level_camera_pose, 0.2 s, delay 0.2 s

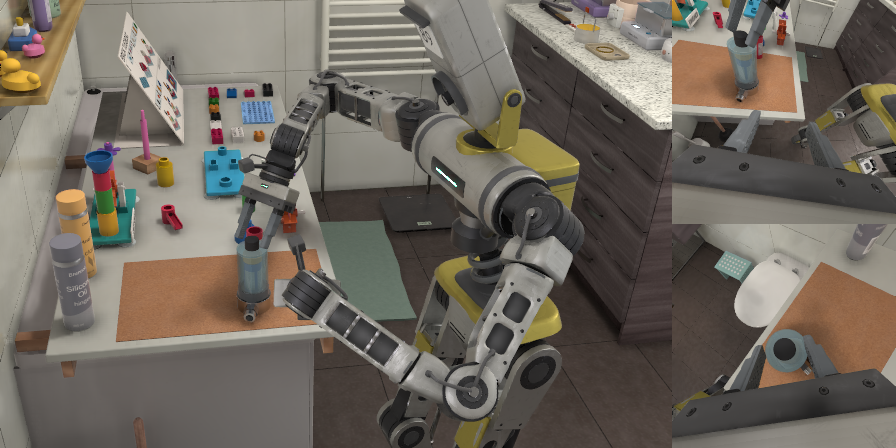R -149 846 1363, -33 82 -47, -83 -1 56, 54. L -31 843 1172, -1 58 82, 100 0 1, 64. Base. Camera 1015, 1 51 86, 100 -2 0
R463711591467582453417499556054 L492711543499558582600500501064 B500500500

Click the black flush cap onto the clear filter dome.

R468694598467582454418499557067
